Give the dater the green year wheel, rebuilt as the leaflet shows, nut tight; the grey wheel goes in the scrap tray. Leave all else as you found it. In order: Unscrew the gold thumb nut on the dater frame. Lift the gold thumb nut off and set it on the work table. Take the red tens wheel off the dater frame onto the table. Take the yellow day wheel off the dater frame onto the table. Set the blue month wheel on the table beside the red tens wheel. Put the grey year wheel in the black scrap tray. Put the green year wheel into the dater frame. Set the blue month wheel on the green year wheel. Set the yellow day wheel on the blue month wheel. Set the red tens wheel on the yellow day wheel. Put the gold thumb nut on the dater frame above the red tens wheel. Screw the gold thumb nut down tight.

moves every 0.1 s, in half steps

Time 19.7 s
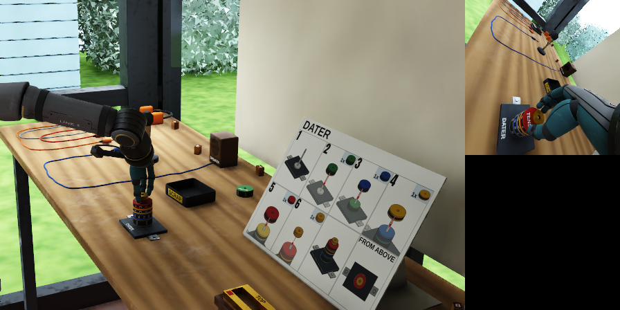C519 R453649590499600500532501595033t513517605i520561606m506562606e370591564

R500498500500630500500
R500498500501626498500
R500498500499622497500
R500498500499614497500
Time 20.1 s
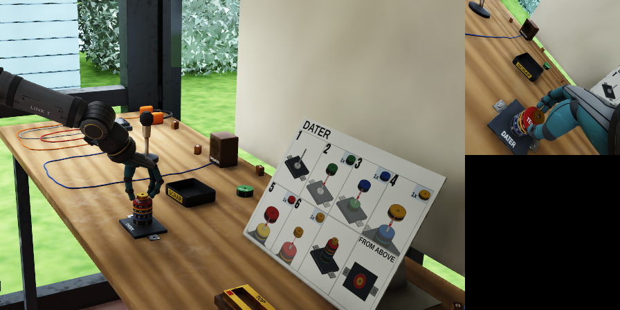C519 R453649590499600500588501547033t513517605i520562605m506562606e355584571

R501498503500606500500
R503500503500606500500
R504500501500610500500
R504500500499618497500
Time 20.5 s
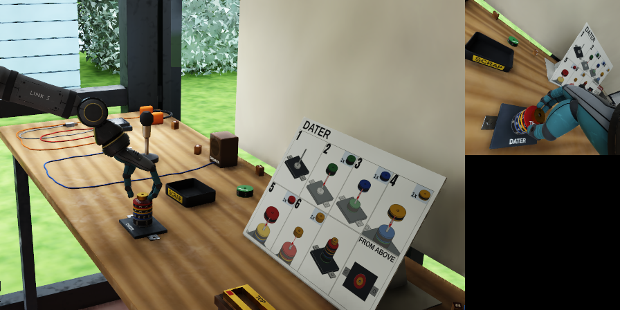C519 R452649590498600501599502485033t513517605i520562605m506562606e353583574

R504498500497626497500
R504498500497632497500t500506500i500495500m500494500
R503500499496634499500
R500500500498614499500t500506500i500495500m500494500
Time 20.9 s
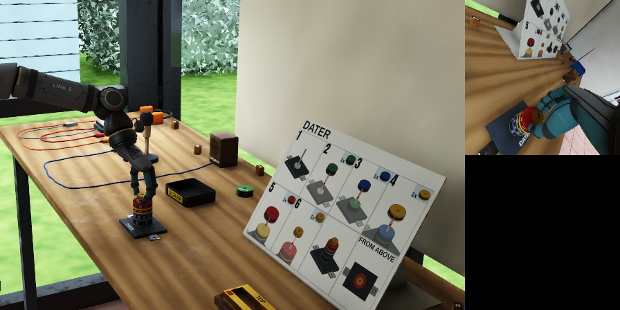C519 R453648590500600500561500421025t513520605i520558605m506558606e363587581

R499502502497572501500t500506500i500495500m500494500
R499500502500532500500t500503500i500495500m500499500
Rt501504499i500498500m500497499
R500500500500482500500t501509497i499496498m500495497
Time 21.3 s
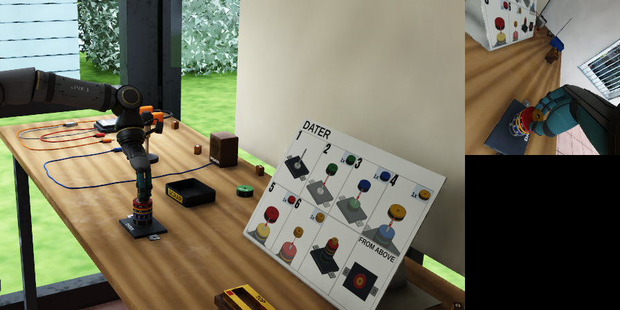C519 R453649590500600500533500406021t512523605i520556606m506556606e369591586

R500500500500440500500t502514495i499493497m499492496
R500500500499398502500t502513496i499493498
R500500500500374500500m500494498
R499500502500370500500
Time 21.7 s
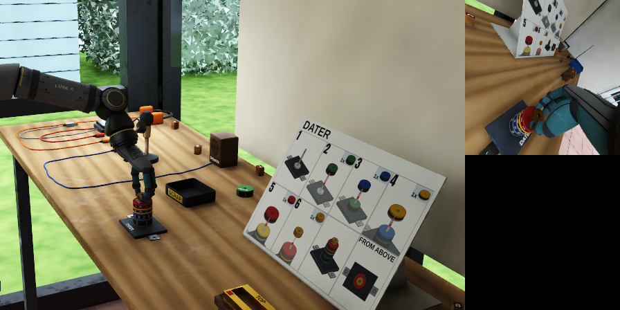C519 R453649590499600500573500432018t513524604i520556605m505554605e360586580

R499500502502376501500
R499500502500382500500
R499500502500388500500
R501500503500394500500t500511497
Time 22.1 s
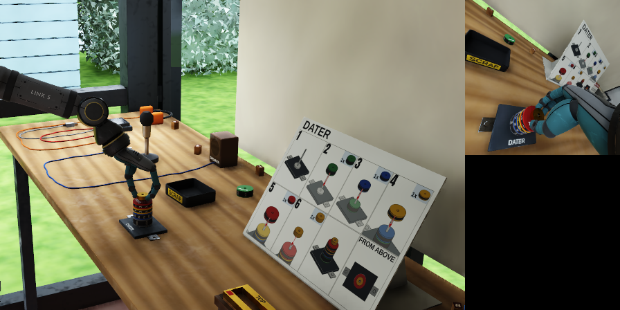C519 R453649590499600499600501497018t514525604i520557605m505556605e352583574

R501500503500394500500
R501500503502388501500
R501500503502380501500e559520465
R500500504504372501500
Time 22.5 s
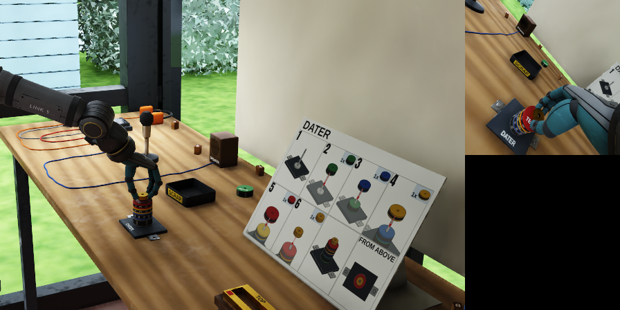C519 R453649590499600498581502558019t513525604i520556605m505555605e357584570

R500500504504368501500
R500500504504364501500
R499500502502382501500
R497500501502422501500
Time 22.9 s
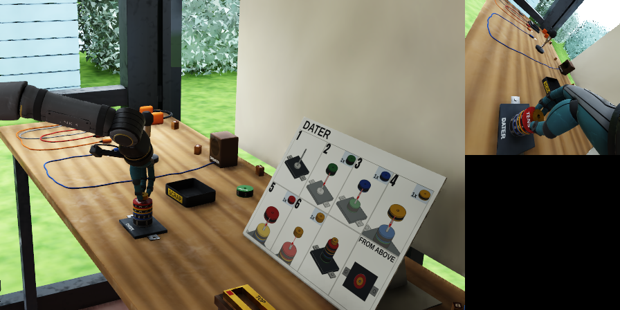C519 R453649590500600500518500598019t512523604i520555605m505554605e374593563

Rt501508498i499497499m500497499
Rt500501500i500499500m500499500
R497500501500514500500t500499500i500501500m500501500
R499498502500556500500t500499500i500502500m500502500
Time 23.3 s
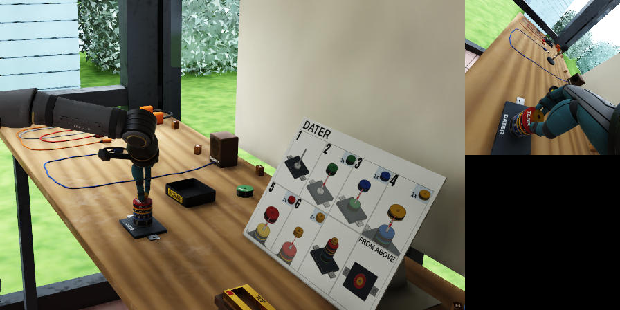C519 R453649590500600500503500600021t512522605i520555605m505555605e377596563

R499498502500598500500t500499500i500503500m500503500
R499498502500624500500t500498500i500503500m500503500
R498498499500632500500t501496500i500504500m500505500
R498498499500628500500t501496500
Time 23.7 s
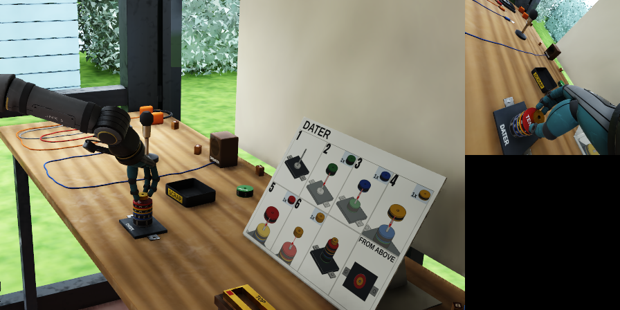C519 R453649591499600500562500578027t512519605i520559605m505559605e362586567

R499498497500624500500t501498500
R500498500500614500500i500501500
R501498503498608499500i500501500
R503498503498606499500
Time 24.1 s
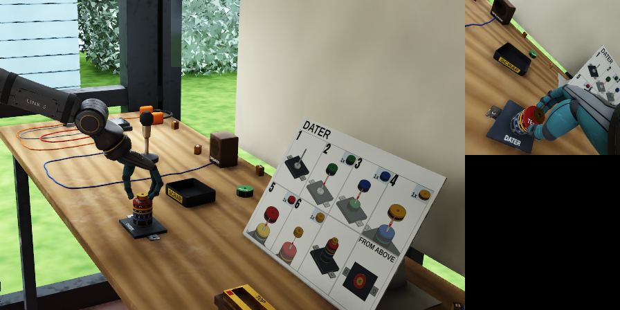C519 R452649590498600500598502519032t512517605i520561605m505561605e352583572

R504500501499610497500
R504500500499616497500
R504500500499624497500
R504498500498630499500t500505500i500496500m500496500
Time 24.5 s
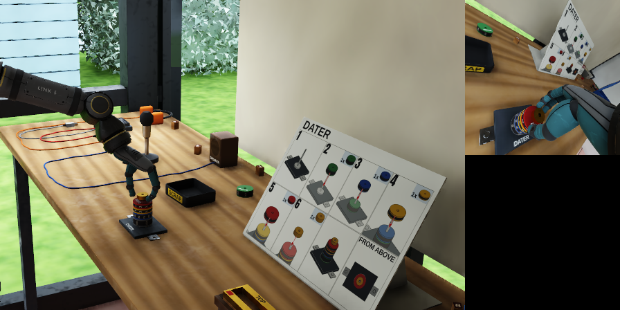C519 R453649590499600501589501454032t512517605i520562605m505561605e355584577

R503498499498634499500t500506500i500495500m500495500
R500500500498620499500t500506500m500495500
R500500500498582499500t500505500i500495500m500495500
Rt500502500i500495500m500495500
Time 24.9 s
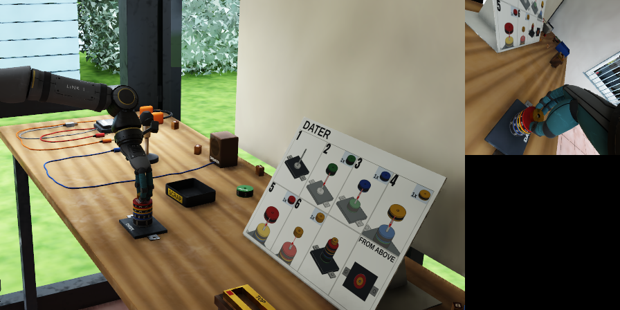C519 R453649590500600501538500408022t512523605i520557605m505556606e368590585

R500500500t501503499i500499500m500498499
R499502502499488502500t502509497i499498499m500497498
R499500502499448502500t502514496i499496498m500495497
R500500500500406500500i499494498m500494497
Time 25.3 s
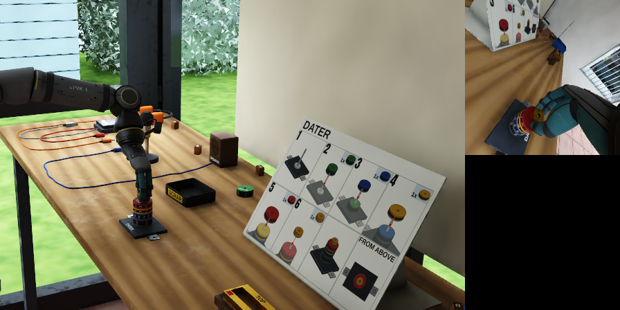C519 R453649590500600500542500409019t512524604i520557605m505555605e367590584

R500498500500378500500i499493498m500493497
R500500500500370500500t502512496m500494498
R499500502500374500500
R499500502500380500500
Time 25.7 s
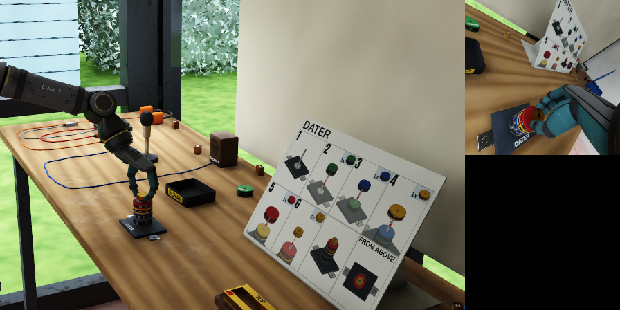C519 R453649590499600500592501461019t513525604i520557605m505555605e355584576

R499500502501388498500
R501500503501392498500
R501500503500394500500
R501500503500388500500
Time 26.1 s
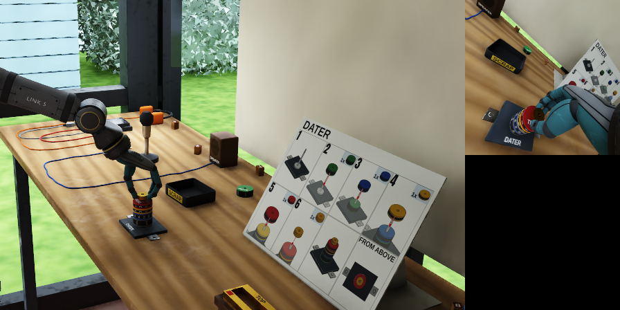C519 R453649590499600499597501524019t513525604i520557605m505556605e353583572

R501500503502382501500
R500498504502374501500e576528461
R500498504502368501500
R500498504502366501500
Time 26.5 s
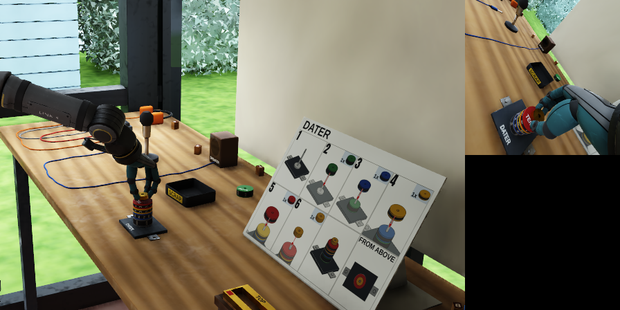C519 R453649590500600499557501582019t512524604i520556605m505555605e364587567

R499500504502374501500
R497500501502414501500
R497500501502456501500t501509498i500496499m500496499
Rt500503500i500499500m500499500
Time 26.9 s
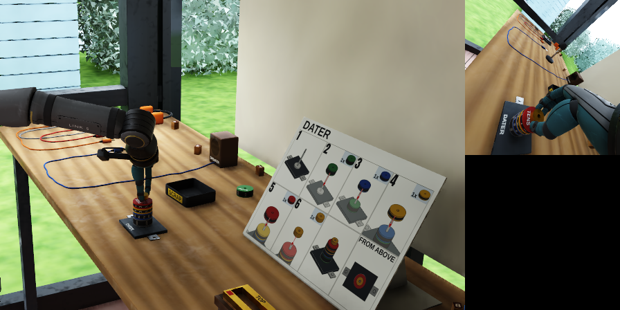C519 R453649590500600500504500600019t512523604i520555605m505554605e377596562

R497500503499496502500t500499500i500501500m500501500
Rt500499500i500502500m500502500
Rt500499500i500503500m500502500
R500500500t501499500i500503500m500503500
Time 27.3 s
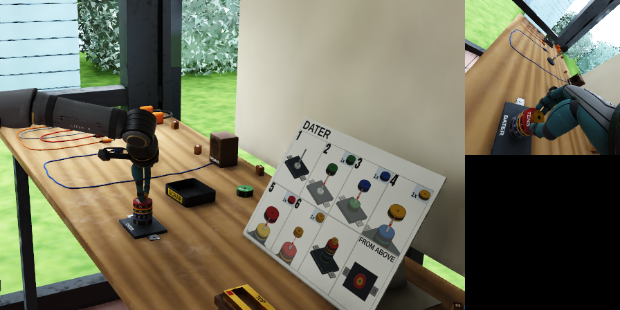C519 R453649590500600500502500600024t512520604i520557605m505556605e378596562

Rt501498500i500503500m500504500
Rt501497499
Rt500498500i500501500
R500500500500510500500t500499500i500501500m500502500
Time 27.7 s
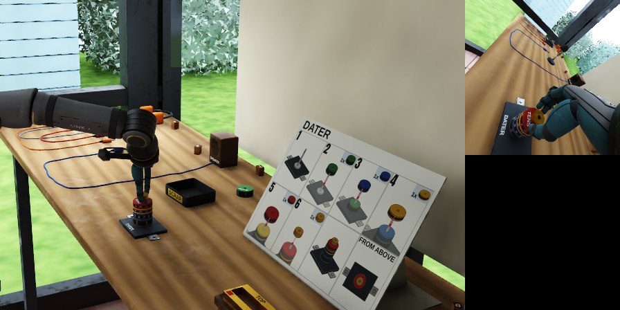C519 R453649590500600500502500600029t512518604i520560605m505560605e378596562

R500498500498548499500
R500498500498590499500t500499500i500501500
R500496500500620500500
R498498499500630500500
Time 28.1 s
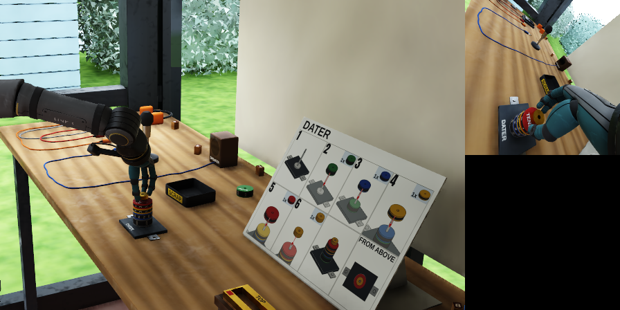C519 R453649590499600499542501591031t512517604i520561605m505561605e368589565

R500498500500630500500
R500498500499628497500
R500498500499620497500
R501498503501610498500
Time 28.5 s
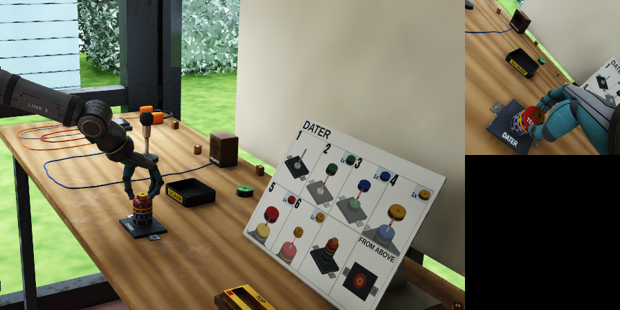C519 R452649590499600499593501536032t512517604i520561605m505561605e354583571

R503500503501606498500
R504500501501608498500
R504498501499614497500
R504498500498622499500
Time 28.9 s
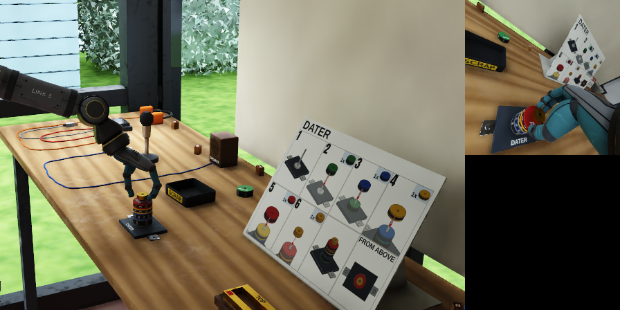C519 R452649590499600501596501473032t512517604i520561605m505561605e353583575

R504500500498630499500t501503500i500498500m500497500
R503500499498634499500t501505500i500496500m500495500
R502500501498626499500
R500500500498586499500t500504500i500496500m500495500
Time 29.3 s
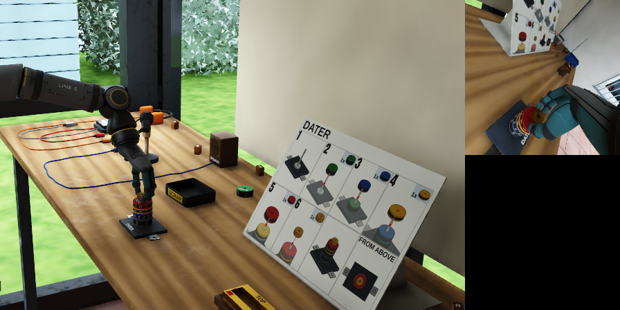C519 R453648590500600501551501414024t513521604i520558605m505557605e365589583

R499502502497544501500t500503500i500496500m500495500
Rt500503500i500496500m501500500
R499500502500492500500t500499500i500501500m500499499
R500500500500452500500t500505499i500499499m500496498
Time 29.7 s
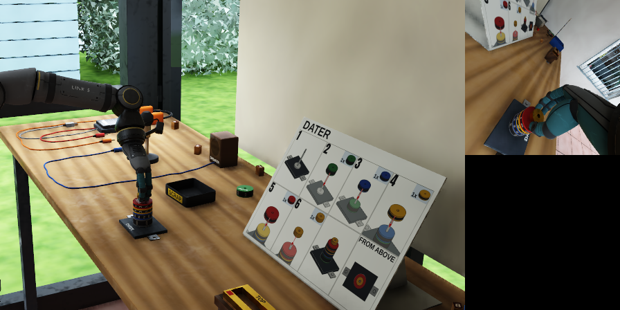C519 R453649590500600500534500406022t513522604i520556605m506557605e369591585

R500500500500410500500t501510498i499496499m499493498
R500500500500380500500t501511497i499494499
R500500500500370500500
R499500502500372500500t500508498
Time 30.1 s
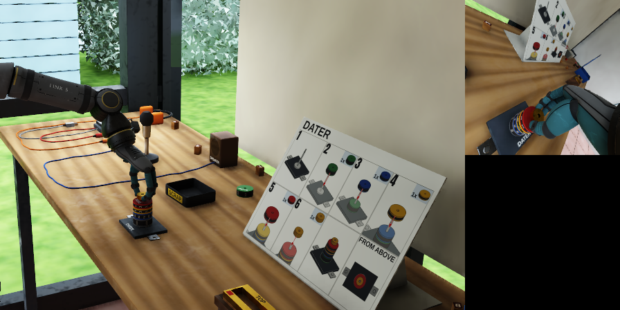C519 R453649590499600500582500442019t514524604i520556605m505555605e358585578

R499500502500378500500
R499500502500386500500t499508498
R499500502500392500500t499509498i499493498m500494498
R500500500500396500500t499511497i499492498m500492497
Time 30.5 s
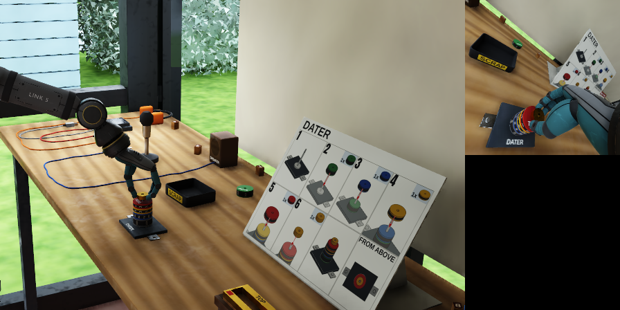C519 R453649590499600499600501508019t513524604i520556605m505555605e352583573

R501500503502390501500
R501500503502382501500
R501500503502374501500e574526461
R500500504504370501500
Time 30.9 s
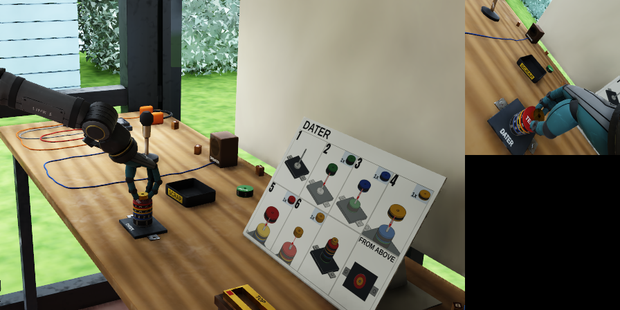C519 R453649590500600498573501569019t512524604i520556605m505555605e360585569

R499500504504366501500
R499500502504372501500
R497500501502410501500
R497500501500452500500t501510498i500496499m500496499
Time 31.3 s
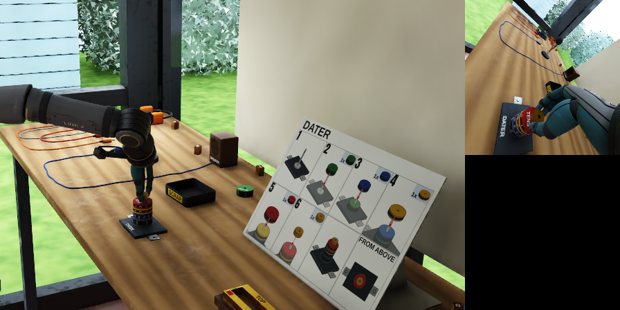C519 R453649590500600500509500600019t512523604i519554605m505554605e376594563

Rt500503500i500499500m500499500
R497500501500504500500t500499500i500501500m500501500
R499500502499544502500i500502500m500501500
R500498500499588502500t500499500i500502500m500502500
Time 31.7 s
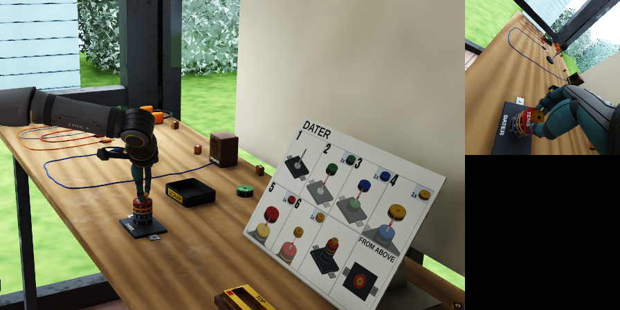C519 R453649590500600500508500600022t511520605i520555605m505555605e376594563

R500496500500618500500t500498500i500503500m500503500
R498496499500630500500t501496500i500505500m500505500
R500498500501628498500t501497500m500505500
R500500500501624498500
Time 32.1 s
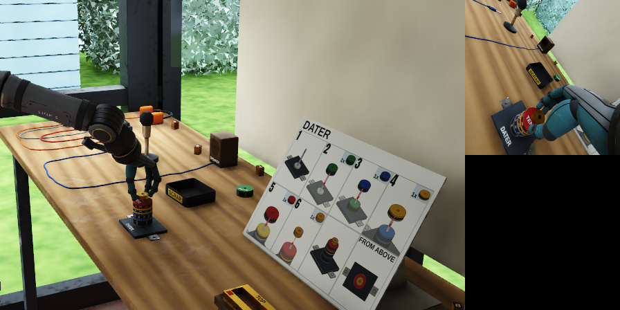C519 R453648590499600499572501569030t512518605i520560605m505560605e360585568

R500498500499618497500m501502500
R502498501501610498500
R501498503500606500500
R504500501500608500500
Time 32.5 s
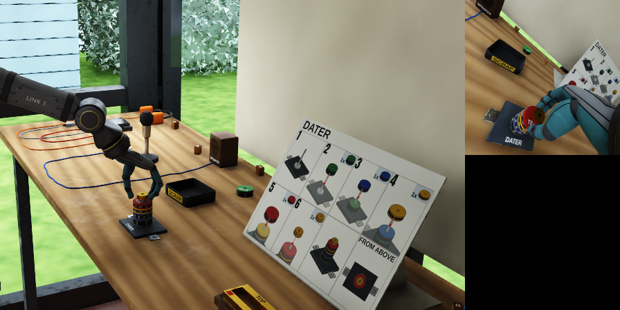C519 R452649590499600500599501516032t512517605i520561605m505562605e352583573

R504500501498612499500
R504498500497620497500
R504498500497628497500t501503500i500498500m500497500
R503500499499634497500t501506500i500495500m500495500
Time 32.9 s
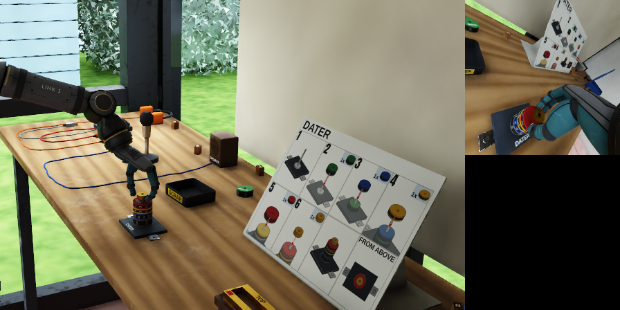C519 R453649590499600500582501443031t512518605i520561605m506561605e357585578

R502500501498630499500m500495500
R500500500498596499500t500505500i500495500m500495500
Rt500499500i500495500m500494500
R500500500500518500500t500501500i500499500m500499500
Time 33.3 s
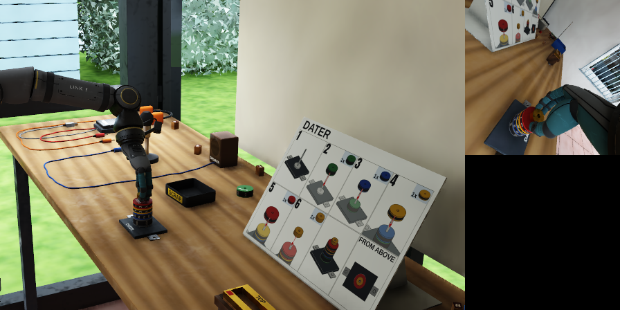C519 R453648590500600500537500407022t513522605i520556605m506557606e369591585

R499502502499500502500t501507498i500498499m500497498
R499502502499462502500t501513496i499496498m499496497
R500500500500416500500t501514496i499494498m499494497
R500498500502382501500t501512497
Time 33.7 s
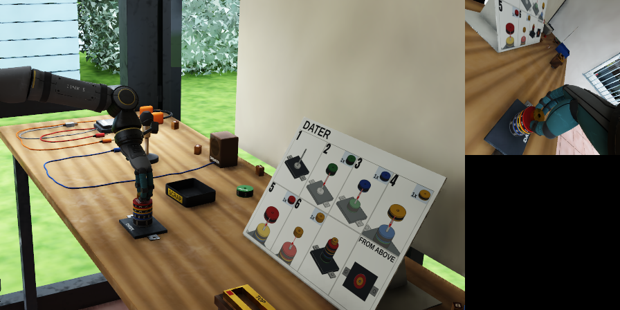C519 R453649590500600500551500414019t513524604i520556605m505556605e365589583

R500498500500370500500m500494498
R500500500500372500500i499493498
R499500502500378500500
R499500502500386500500
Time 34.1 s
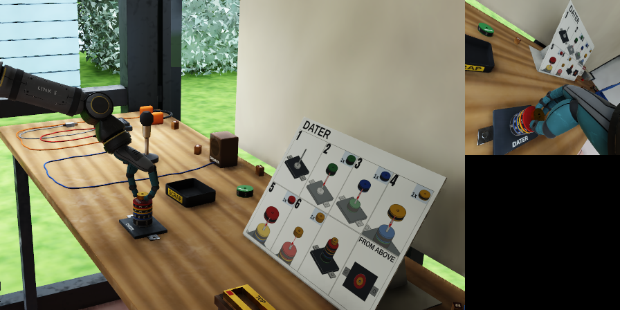C519 R453649590499600500596501473019t513525604i520556605m505556605e353583575

R500500500500392500500
R500500500500394500500
R502500501502390501500
R501500503502384501500
